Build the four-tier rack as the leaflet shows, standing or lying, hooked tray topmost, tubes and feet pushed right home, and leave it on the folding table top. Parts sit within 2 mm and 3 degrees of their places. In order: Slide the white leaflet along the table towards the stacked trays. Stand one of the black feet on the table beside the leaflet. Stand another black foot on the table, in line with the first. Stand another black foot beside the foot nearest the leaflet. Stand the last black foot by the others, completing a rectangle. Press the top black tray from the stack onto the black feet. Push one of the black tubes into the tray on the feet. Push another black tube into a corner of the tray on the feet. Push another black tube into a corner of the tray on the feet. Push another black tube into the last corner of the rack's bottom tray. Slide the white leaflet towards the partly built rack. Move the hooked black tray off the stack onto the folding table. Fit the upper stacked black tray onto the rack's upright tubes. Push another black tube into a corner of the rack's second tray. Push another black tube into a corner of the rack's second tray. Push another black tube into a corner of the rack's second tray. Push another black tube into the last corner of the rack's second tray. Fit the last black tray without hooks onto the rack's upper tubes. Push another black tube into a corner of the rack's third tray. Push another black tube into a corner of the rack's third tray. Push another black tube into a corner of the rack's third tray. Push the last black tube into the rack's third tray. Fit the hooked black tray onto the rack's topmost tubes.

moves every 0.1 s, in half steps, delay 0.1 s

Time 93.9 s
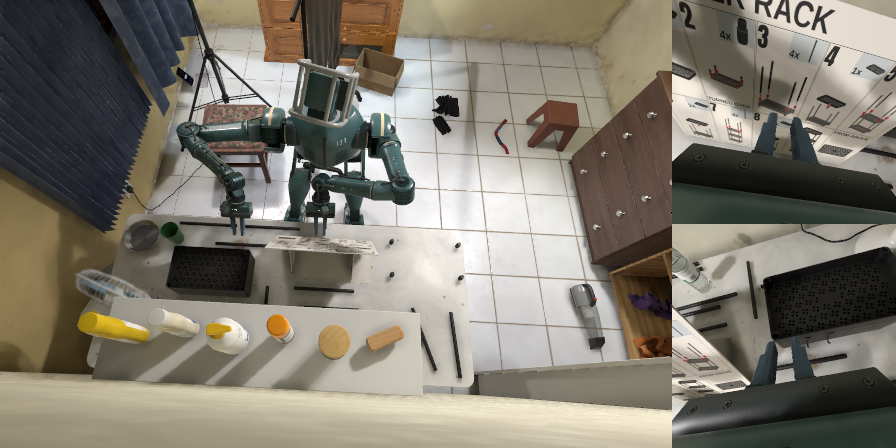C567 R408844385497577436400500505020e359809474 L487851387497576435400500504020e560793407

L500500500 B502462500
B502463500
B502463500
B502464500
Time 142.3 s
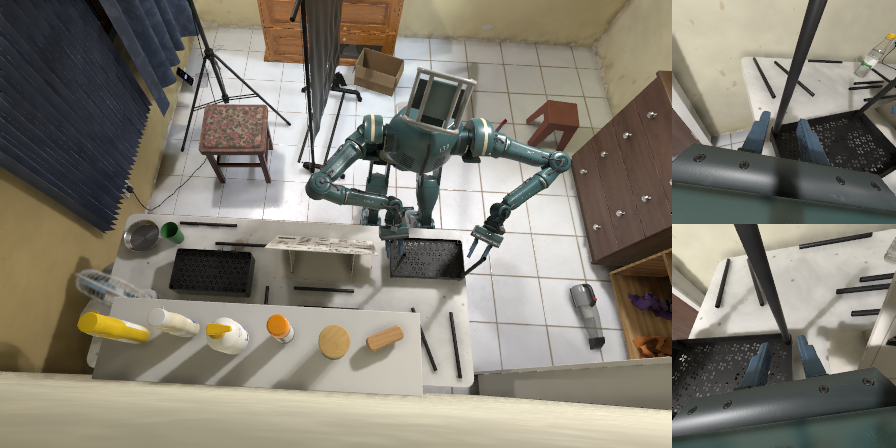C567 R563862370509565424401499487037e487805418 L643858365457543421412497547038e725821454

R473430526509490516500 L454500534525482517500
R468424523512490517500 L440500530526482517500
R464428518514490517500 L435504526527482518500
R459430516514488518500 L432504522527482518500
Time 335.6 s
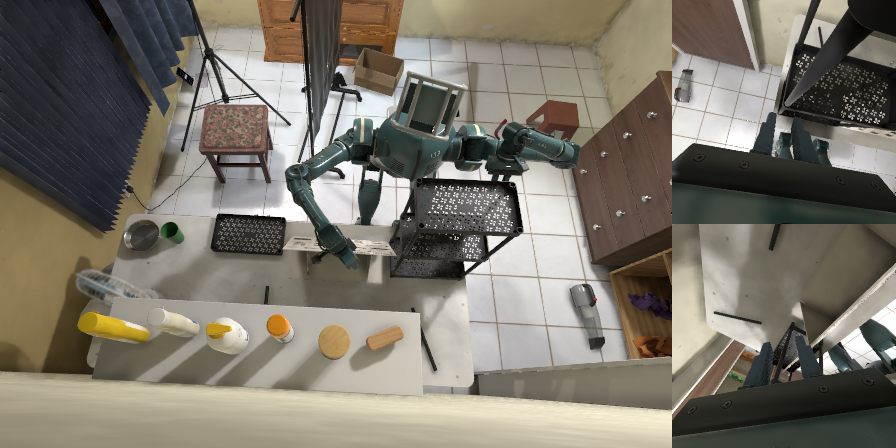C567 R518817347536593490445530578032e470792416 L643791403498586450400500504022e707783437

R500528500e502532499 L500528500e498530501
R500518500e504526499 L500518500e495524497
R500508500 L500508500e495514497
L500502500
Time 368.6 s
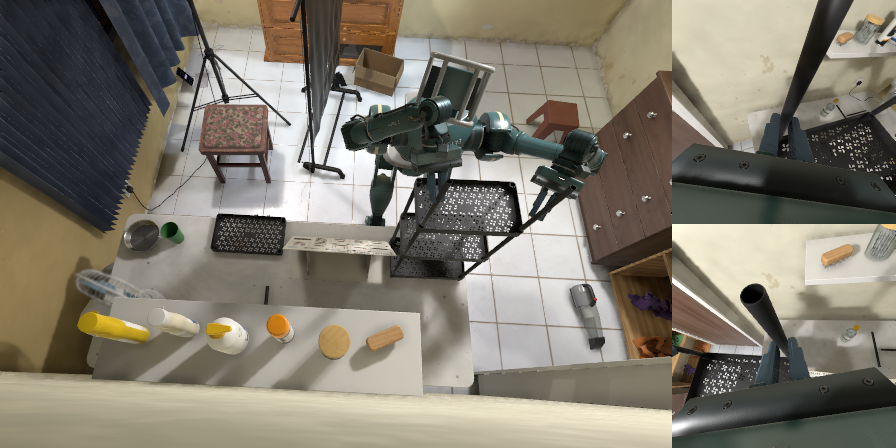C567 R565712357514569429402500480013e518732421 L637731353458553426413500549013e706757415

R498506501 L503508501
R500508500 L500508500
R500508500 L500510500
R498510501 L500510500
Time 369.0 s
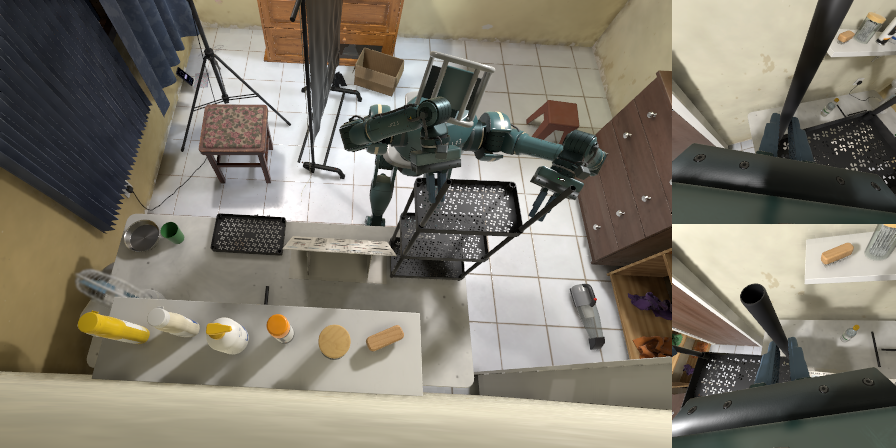C567 R565713357514569429402500480013e517733421 L638732353458553426413500549013e707758416

R500510500 L500510500
R499510498 L500510500
R500510500 L500510500
R500510500 L500510500
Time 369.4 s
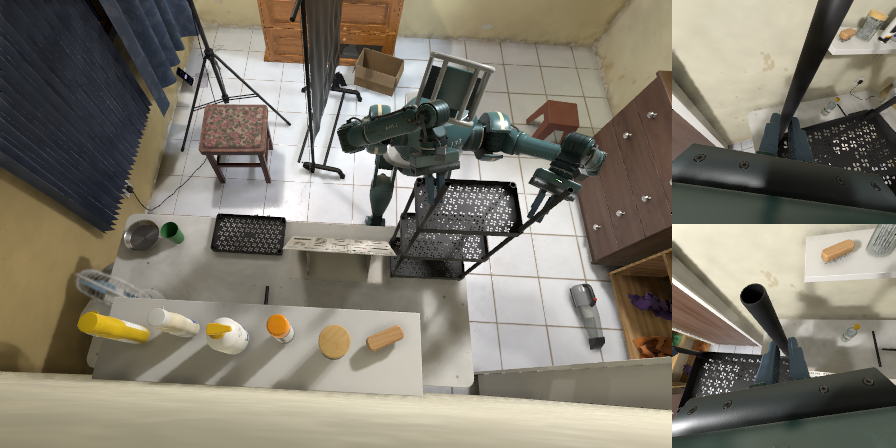C567 R565716357514569429402500480013e515734420 L638734353459553426413500549013e708759416

R500510500 L500508500
R500508500 L500508500
R500506500502500499500 L500508500
R500504500
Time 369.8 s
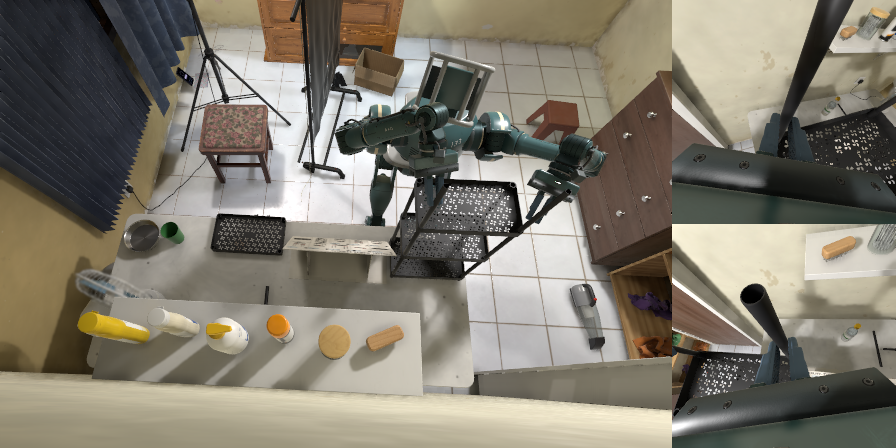C567 R565718357514569429402500480013e514735419 L638736353458553426413500549013e708760416

hold
R500502500
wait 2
R500502500500500500524 L500502500500500500524
hold
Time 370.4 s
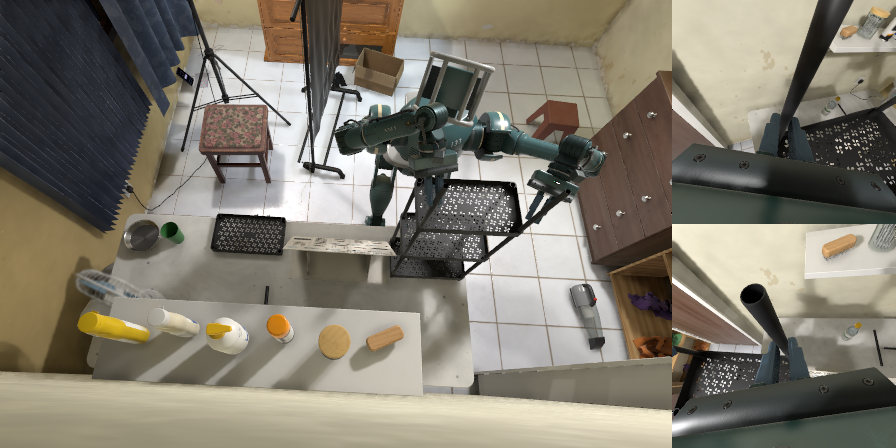C567 R565718357514570430402500480013e514736419 L638737353458553426413500549013e709761416

hold
hold
hold
hold
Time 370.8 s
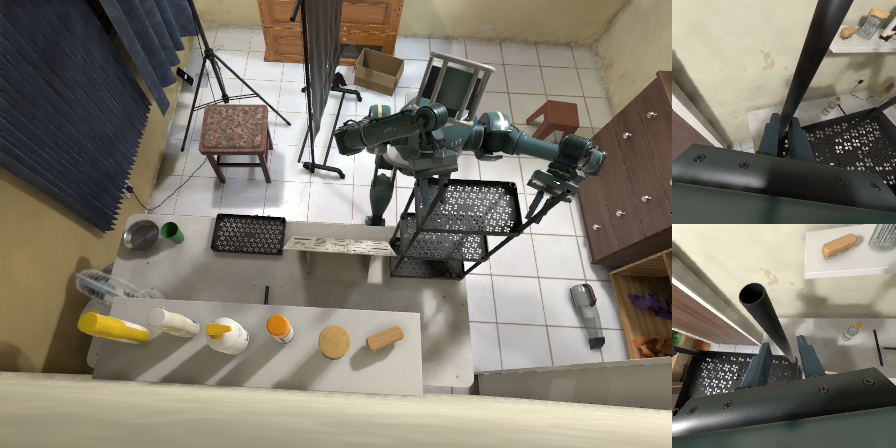C567 R565718357514570430402500480037e513736419 L638737353458553426413500549018e709761417

hold
hold
hold
hold
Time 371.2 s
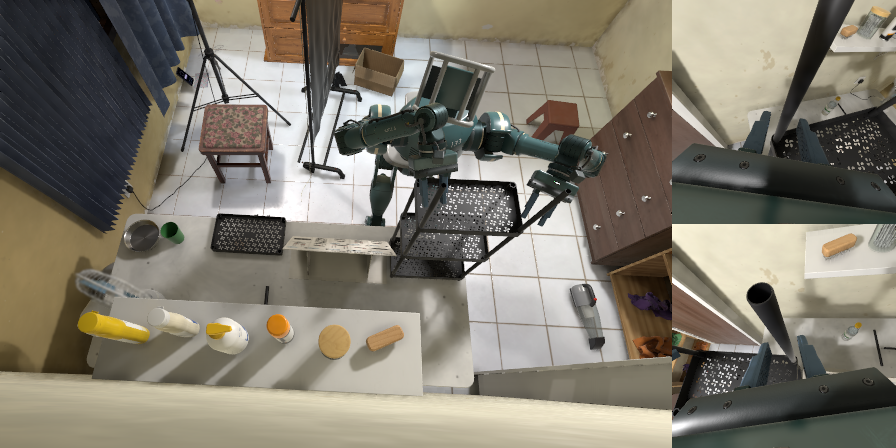C567 R565718357514570430402500480037e513736419 L638737353458553426413500549037e709761417

hold
hold
hold
hold
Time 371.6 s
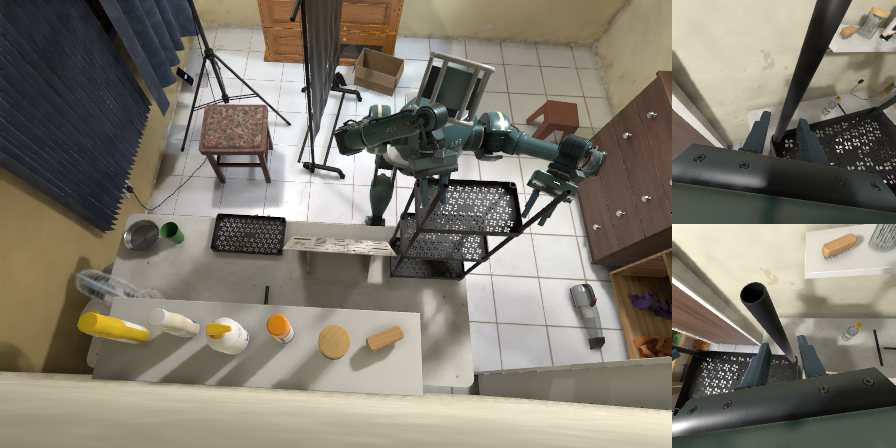C567 R565718357514570430402500480037e513736419 L638737353458553426413500549037e709761417

hold
hold
hold
R490494541500500500485 L520494536500500500495
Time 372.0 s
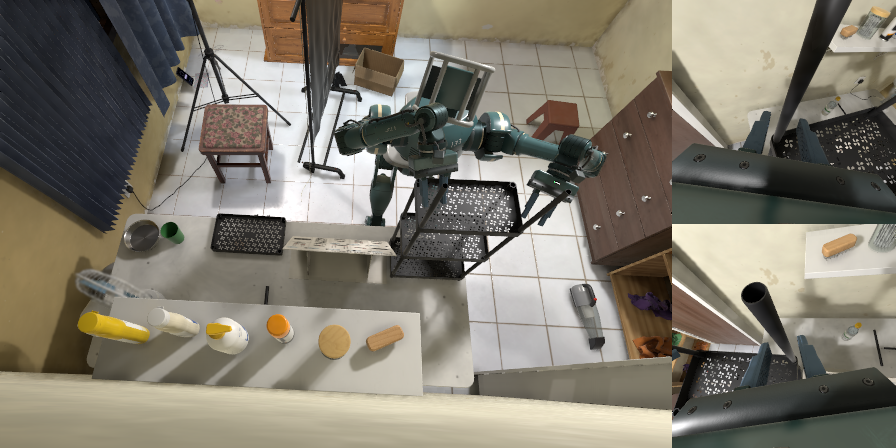C567 R565718357514570430402500480037e513736419 L638737353458553426413500549037e709761417

R483488577e464486537 L541488573e533504544
R484484579e465480547 L542486589e535504550
R490490554e479486532 L531490580
R495500510 L509500552
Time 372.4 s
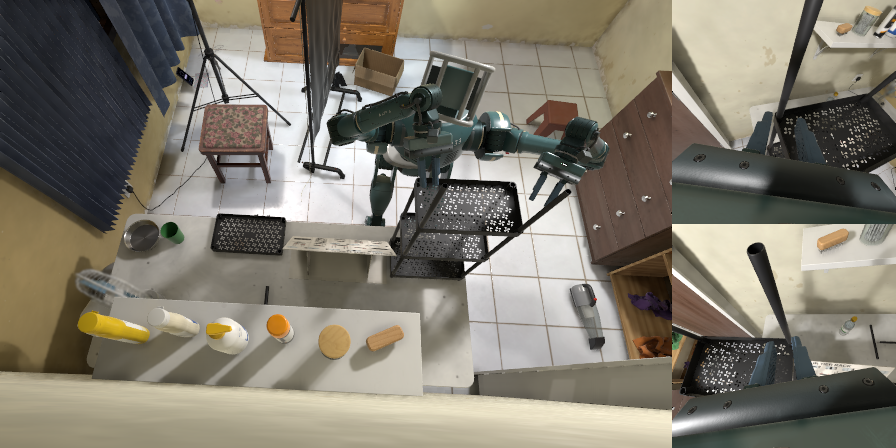C567 R562716371514569429402500480022e508733426 L645734368458552426413500549032e714762424

R501506483 L493506530
R503504484 L492504513
R503500495 L497500505
hold
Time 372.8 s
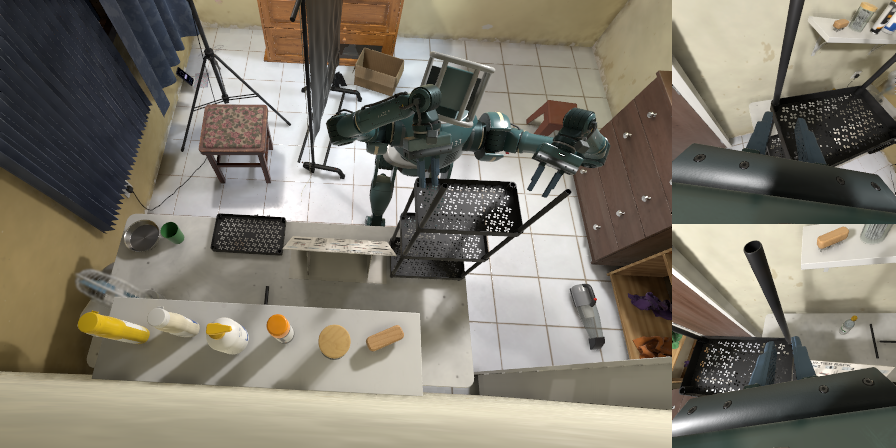C567 R562716369515570430402500480022e507733426 L645735374458553426413500549032e716762427

hold
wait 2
B500498500
B500496500
B500495500
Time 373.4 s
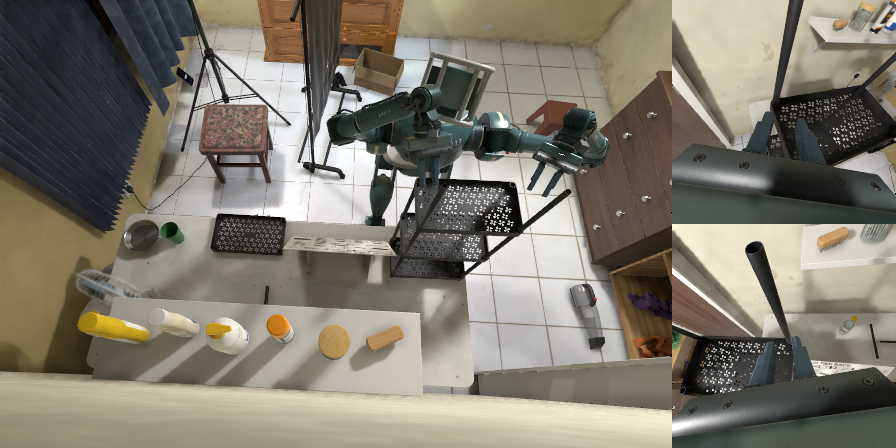C567 R562716369514570430402500480022e507733426 L645735374458553426413500549032e716762427

B500494500
B501492500
B501490500
B500489500
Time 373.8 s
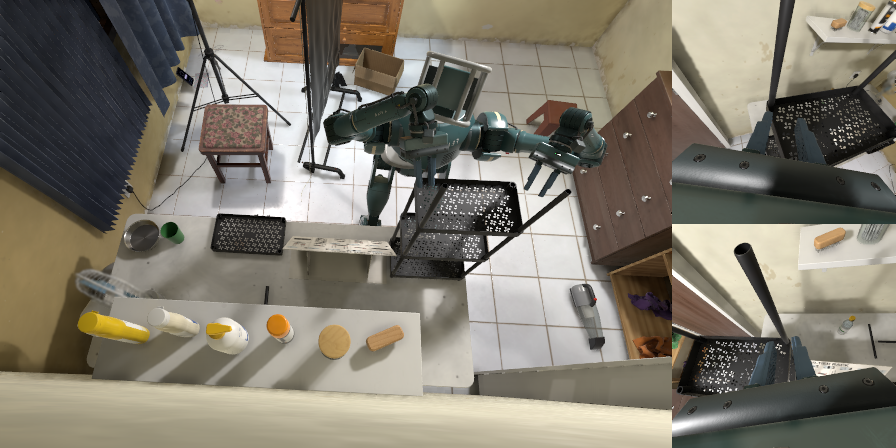C567 R560716370514570430402500480022e504733426 L642735375458553426413500549032e713762427

B500488500
B501486500
B501485501
B501484501
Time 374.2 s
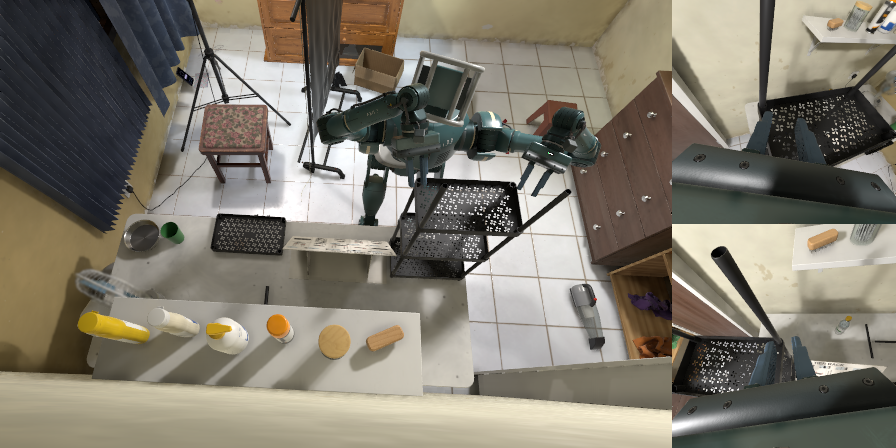C567 R554716370514570430402500480022e499733426 L637735375458553426413500549032e708762427

B501482500
B501481500
B501480500
B501479501
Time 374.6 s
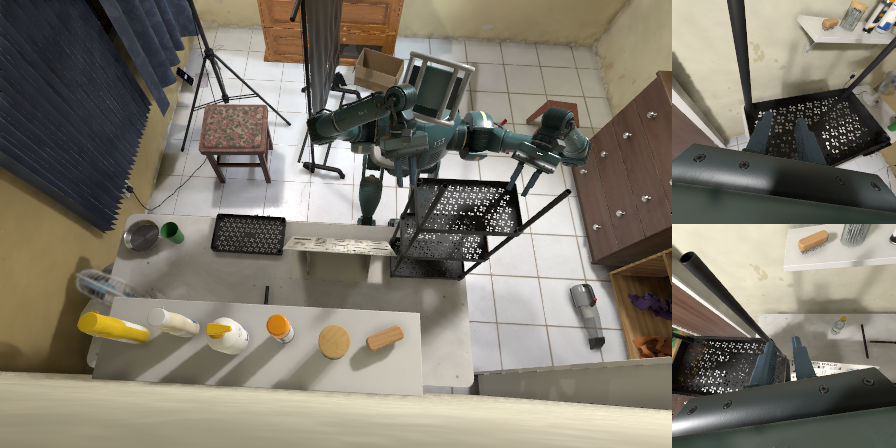C567 R546716370515570430402500480022e491733426 L629735375458553426413500549032e700762427

B501477501
B501476500
B501475500
B501474501
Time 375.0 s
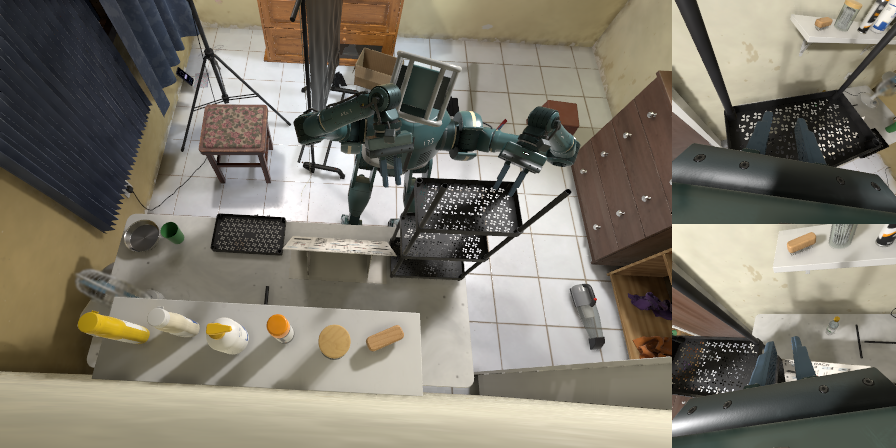C567 R537716370515570430402500480022e481733426 L619735375458553426413500549032e690762428

B501472501
B501471500
B502471500
B502470501
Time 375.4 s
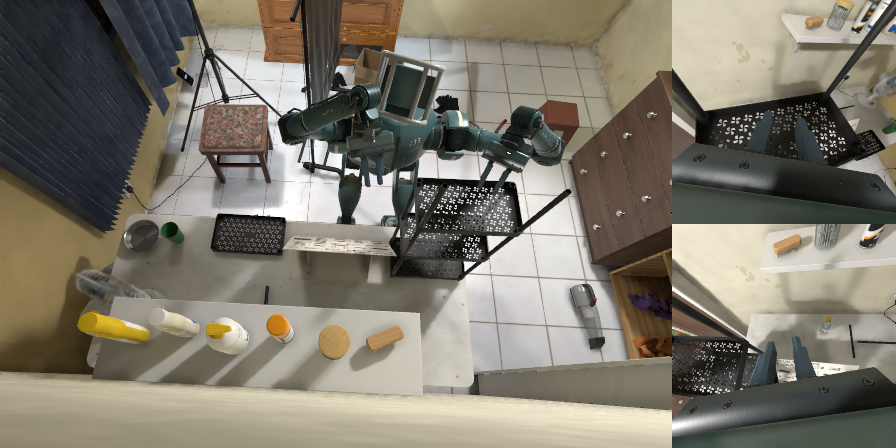C567 R524716370515570430402500480022e469733426 L607735375459553426413500549032e678762428

B501469501
B501468500
B502466500
B502465501
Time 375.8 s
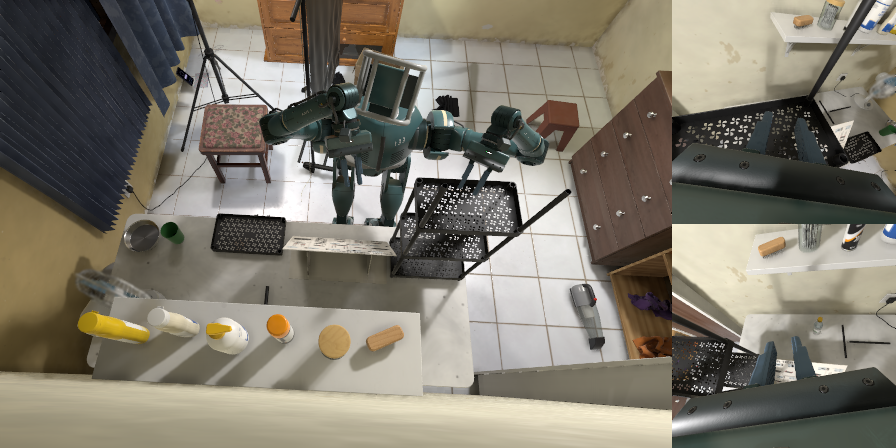C567 R511716370515570430402500479022e456733426 L594735376459553426413500549032e664762428

B502465501
B502465501
B501464501
B501463500
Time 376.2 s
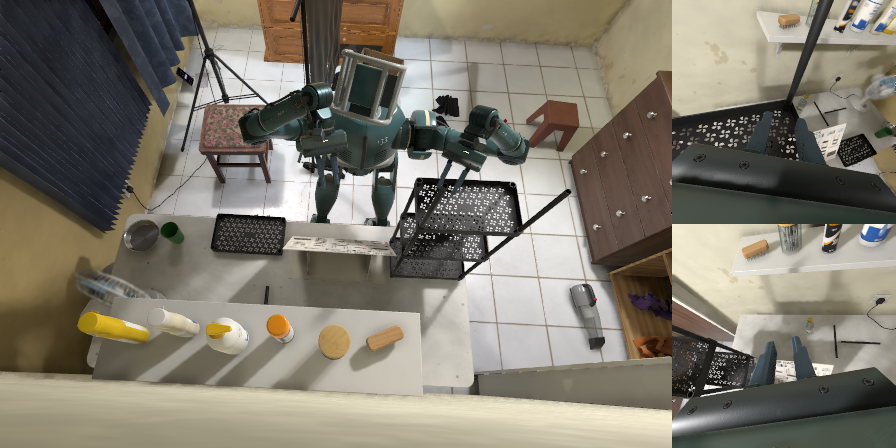C567 R496716370515570430402500479022e440733426 L578735376459553426413500549032e649762429

B502462500
B502462501
B502462501
B502461501
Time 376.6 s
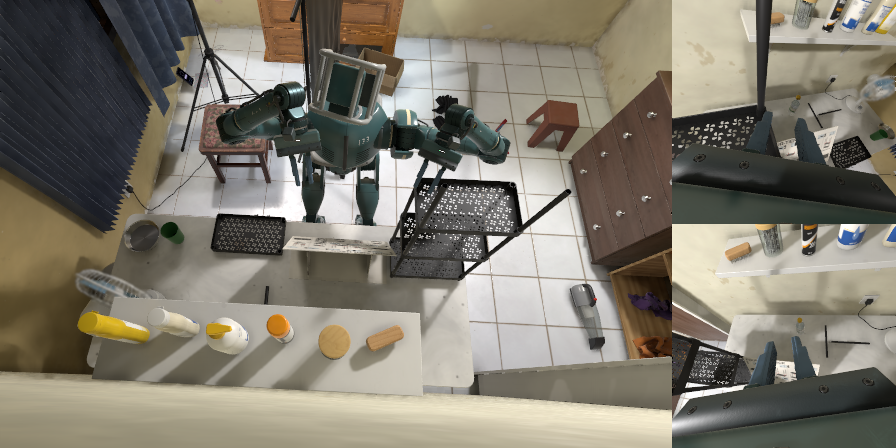C567 R479716370515570430402500479022e424733426 L562735376459553426412500548032e632762429

B502461501
B502460501
B502460500
B502460500
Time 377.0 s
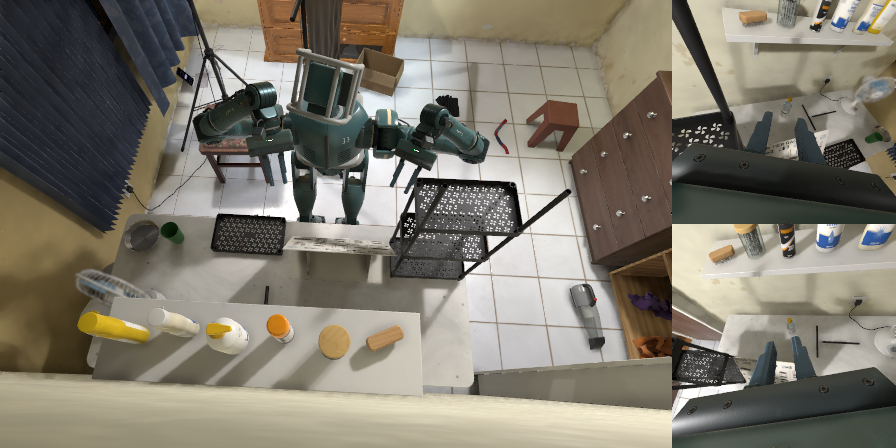C567 R462716370515570430402500479022e407733426 L545735376459553426412500548032e615762429

B502460501
B502459501
B502459501
B502459501
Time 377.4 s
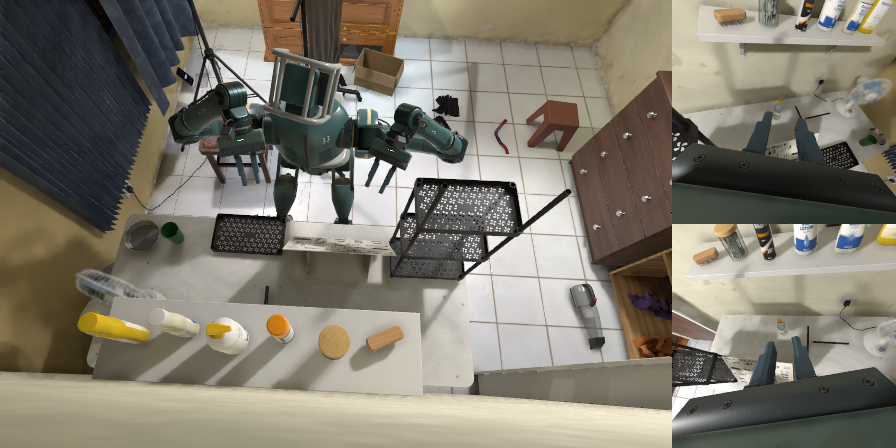C567 R444716370516570430402500479022e389733426 L527735376459553426412500548032e597762430

B502459501
B502459501
B502460501
B501460500
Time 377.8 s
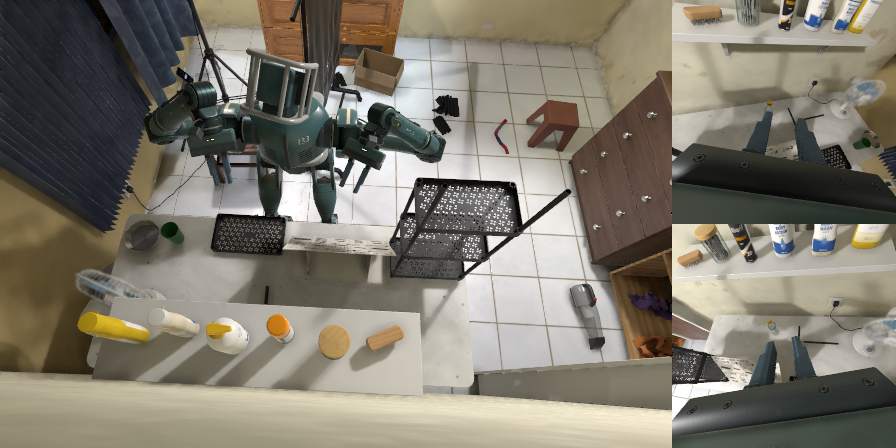C567 R427716370516570430402500478022e371733425 L509735376460553425412500548032e579762430

B501460500
B502460501
B502461501
B502461501
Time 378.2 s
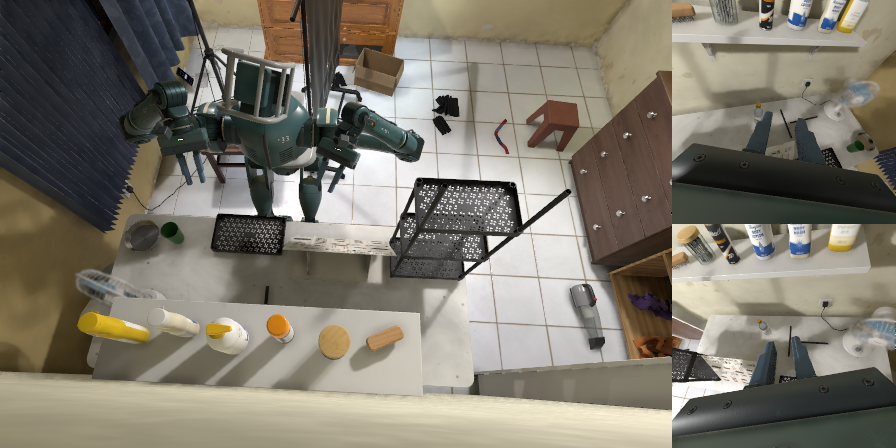C567 R409716370516570430402500478022e353733425 L491735377460553425412500548032e561762430

B502462501
B502462501
B502463500
B502463500
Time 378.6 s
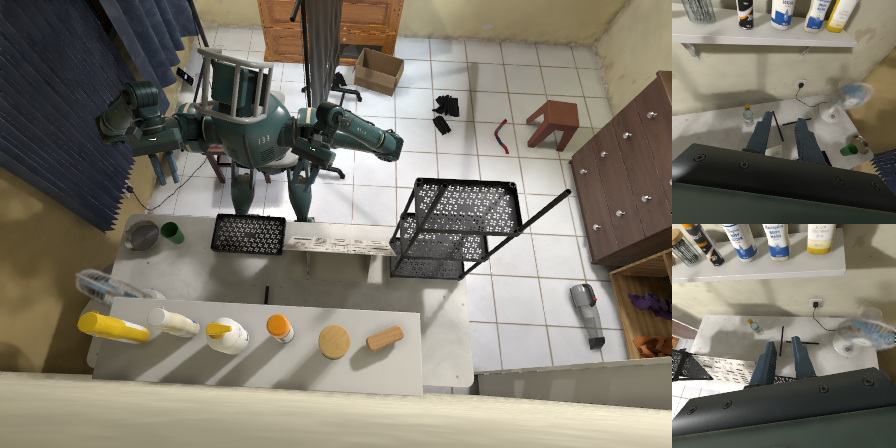C567 R392716370516570430403500478022e336733425 L475735376460553425412500547032e545762430

B502464501
B501465501
B501465501
B502466500
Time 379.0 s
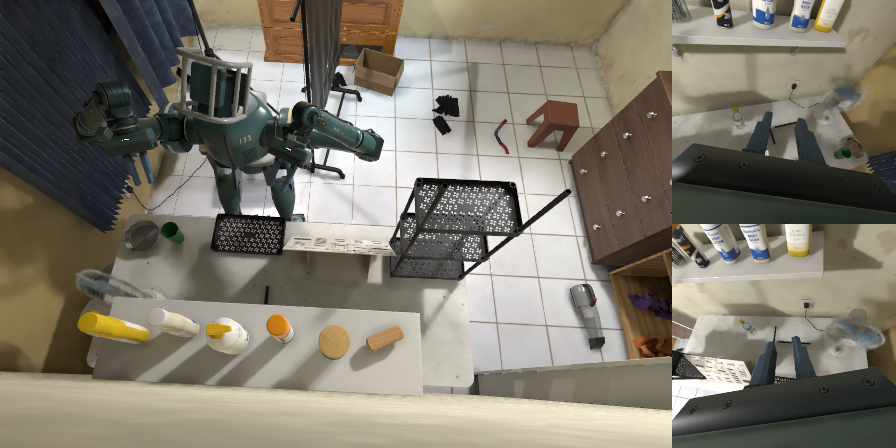C567 R376716369516570430403500478022e320733425 L459735376460553425412500547032e529762430

B502467500
B501468501
B501469501
B502470500
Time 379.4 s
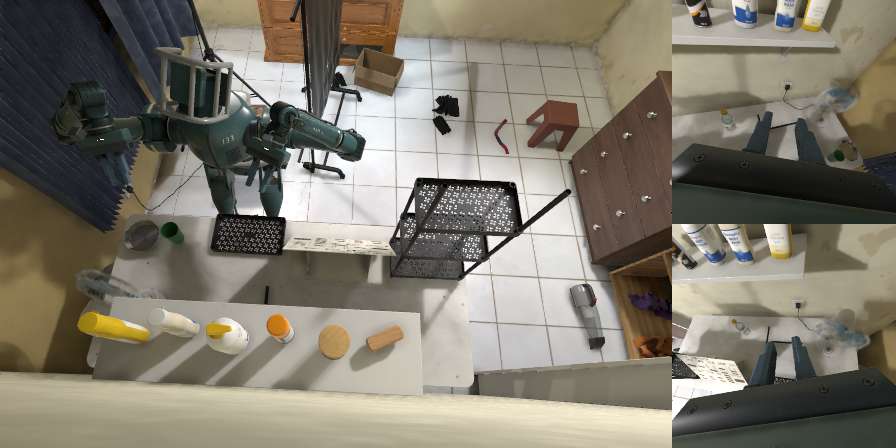C567 R362716369516570430403500477022e305733424 L444735376460553425412500547032e514762431

B502470500
B501472501
B501473501
B501474501
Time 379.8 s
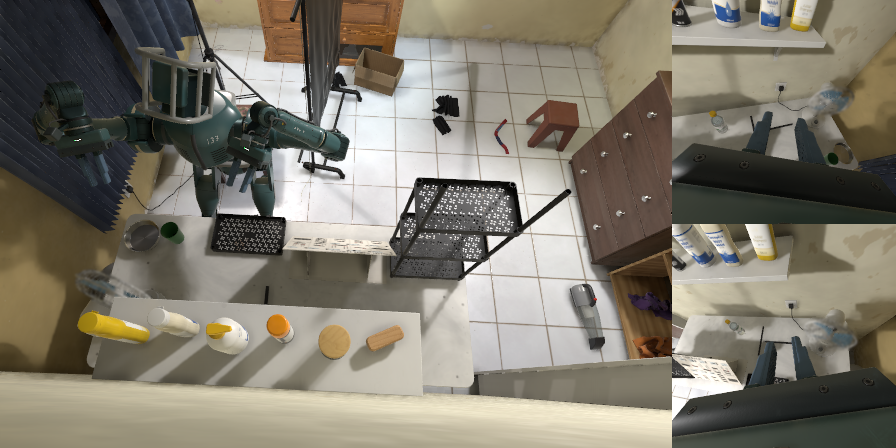C567 R348716369516570430403500477022e292733424 L431735376460553425412500547032e501762431

B501475500
B501476500
B501478500
B501479501
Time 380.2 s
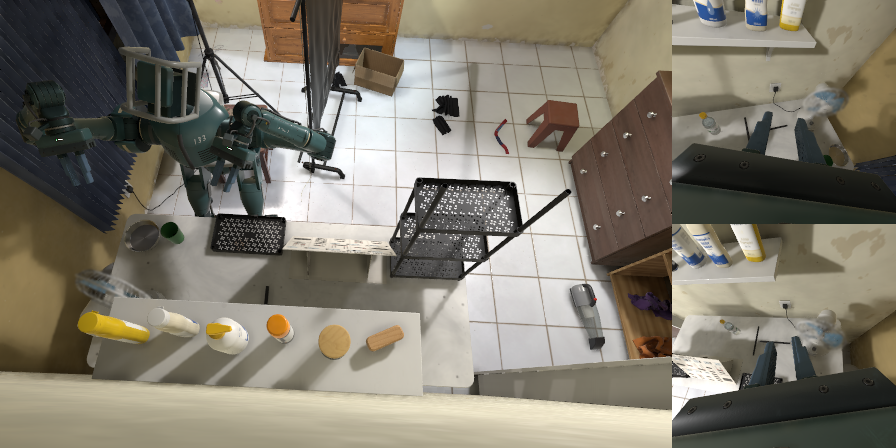C567 R337716369517570430403500477022e281733424 L420735376460553425412500547032e490762431

B501480501
B501481500
B501483500
B501484500
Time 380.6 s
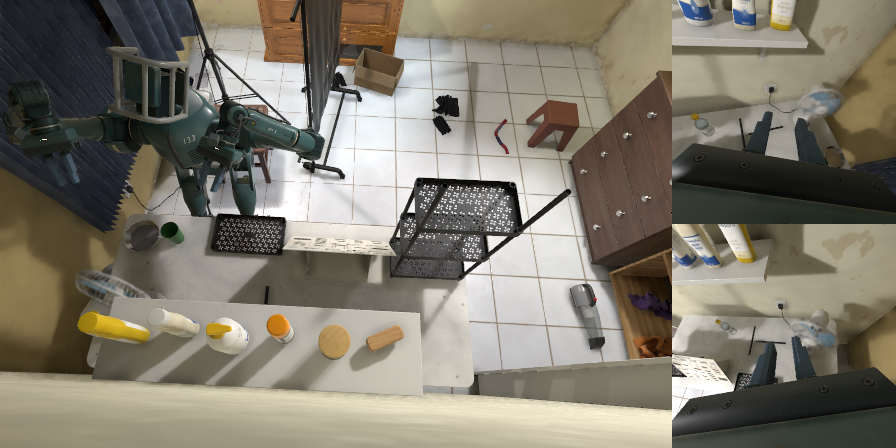C567 R329716369517570430403500477022e272733424 L411735376461553425412500547032e481762431

B501485500
B501487500
B500488501
B500489501
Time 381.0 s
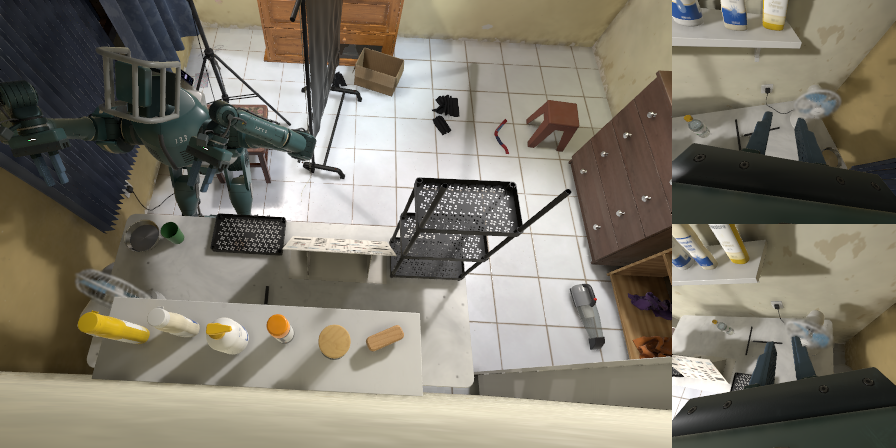C567 R322716369517570430403500477022e266733423 L404735376461553425412500547032e474762431

B500491500
B501493500
B501494500
B500495500
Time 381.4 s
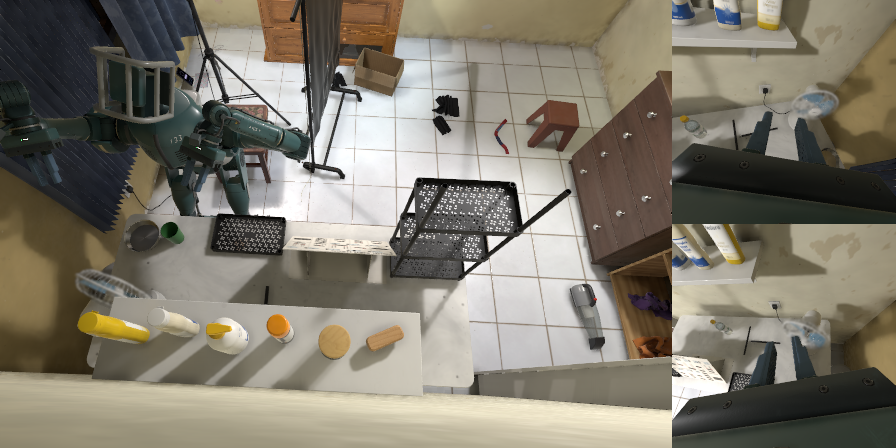C567 R318716369517570430403500477022e262733423 L401735376461553425411500546032e470762431

B500497500
B500498500
hold
hold
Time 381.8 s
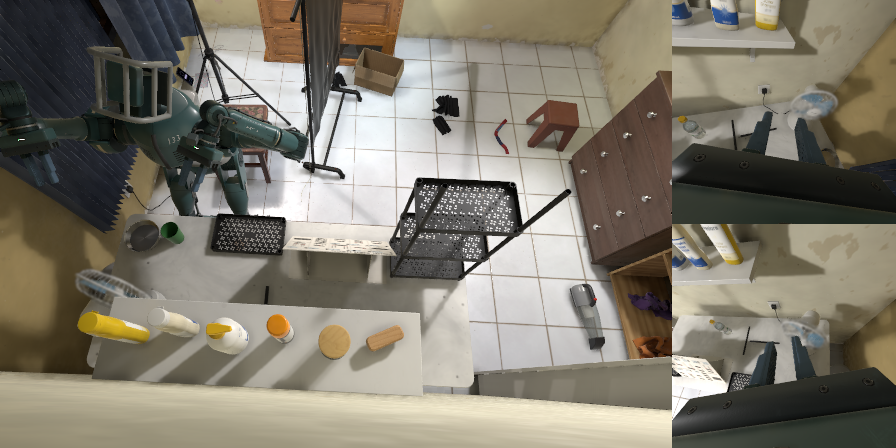C567 R317716369517570430403500477022e260733423 L399735376461553425411500546032e469762431

hold
hold
R500508500e500508500 L500508500e500508500
R500520500e500520500 L500520500e500520500
R500534500e500534500 L500534500e500534500
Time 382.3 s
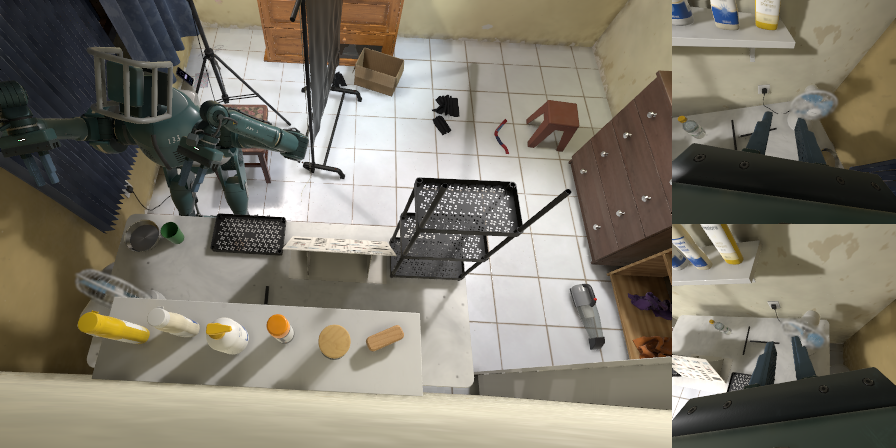C567 R317717369517570430403500477022e260734423 L399736376461553425411500547032e469763431

R500546500e497542499 L500546500e503544501
R500552500e493548498 L500552500e503548503
R500548500e495544497 L500548500e503546501
R500542500e499540498 L500542500e500542500
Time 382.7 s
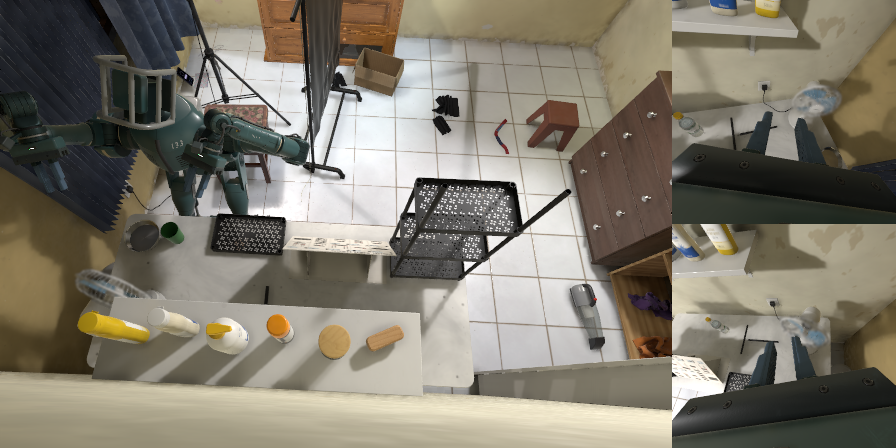C567 R317727369517570430403500477022e259743423 L399745376461553425411500546032e469772431

R500538500e500538500 L500538500e500538500
R500536500e501538502 L500536500e500536500
R500538500e501538502 L500538500e500538500
R500540500e500540500 L500540500e500540500
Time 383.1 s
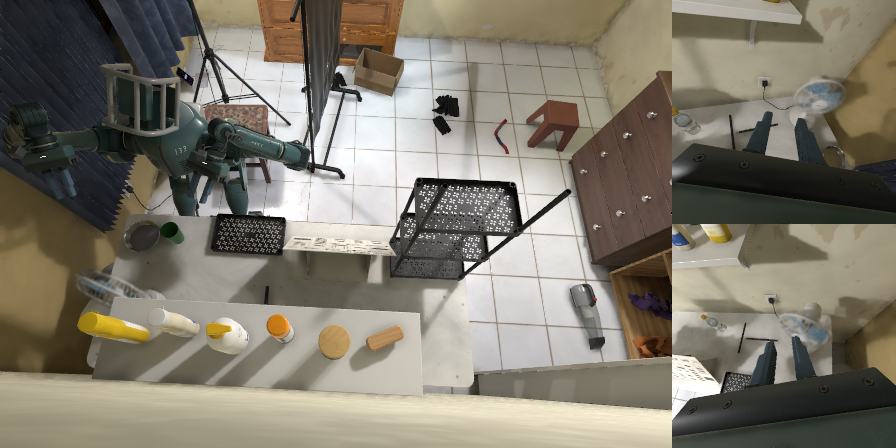C567 R317736368517570430403500477022e259752423 L399754376461553425411500546032e469780431

R500538500e502538499 L500538500e499538498
R500532500e504536501 L500534500e497536499
R500522500e509528503 L500522500e494528496
L500508500
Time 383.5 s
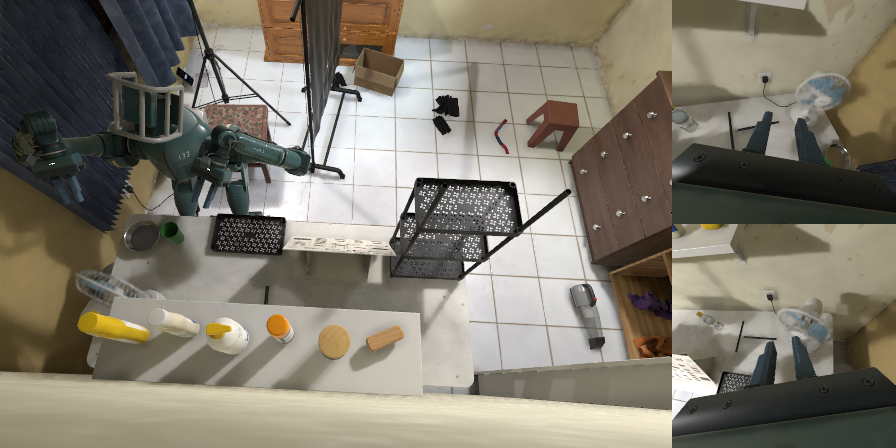C567 R317744368517570430403500477022e259760423 L399763376461553425411500546032e469789431

hold
hold
hold
hold
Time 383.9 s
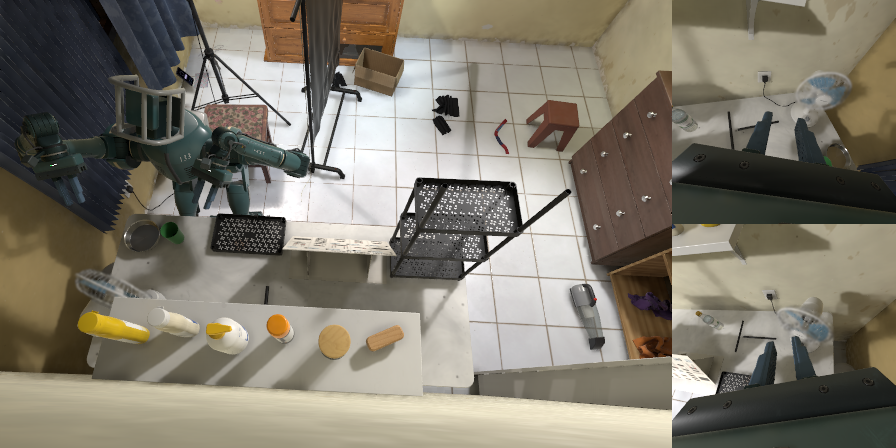C567 R317745369517570430403500477022e260762423 L399764376461553425411500547032e468790431

B500500502
B499500512
R500500500 B498500529
B497499545
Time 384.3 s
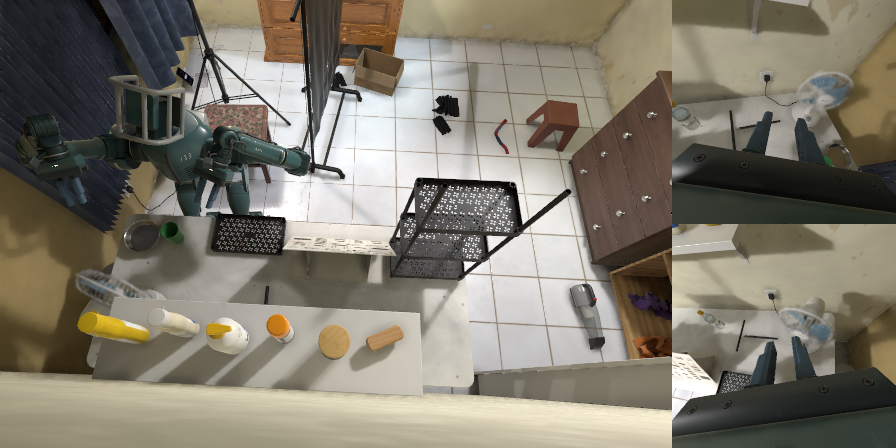C567 R319745368519570431403500474022e261762422 L401764378463553424410500544032e469790432

B497499557
B496499562
B496499562
L500500500 B496499557
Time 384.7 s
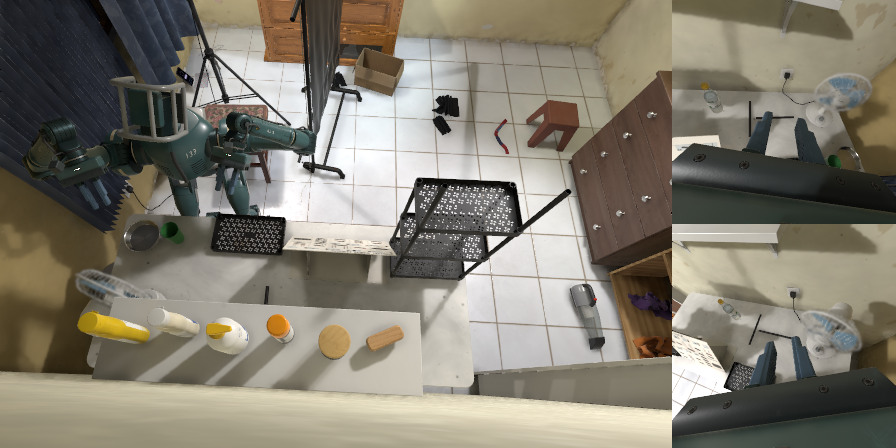C567 R339745366530570435409500458022e271762411 L418764390476553419404500528032e475791454

B497499547
B498499532
B500499514
hold
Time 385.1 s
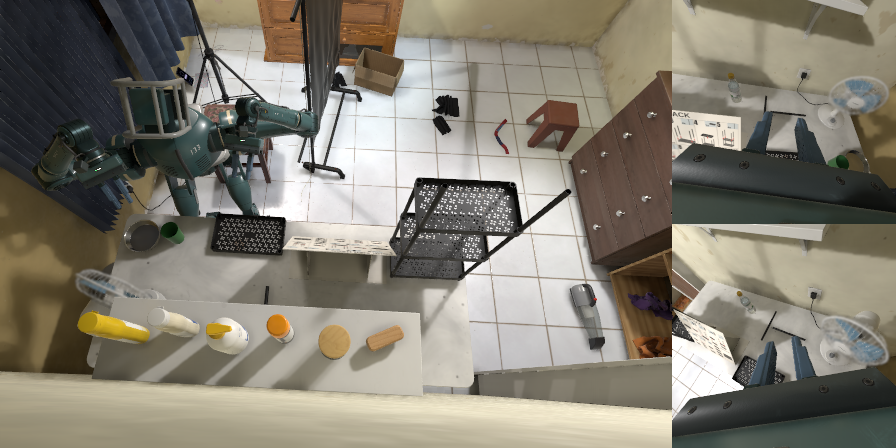C567 R352745367538570439415500447022e281762401 L428764401487553416401500516032e476791474

hold
hold
hold
hold
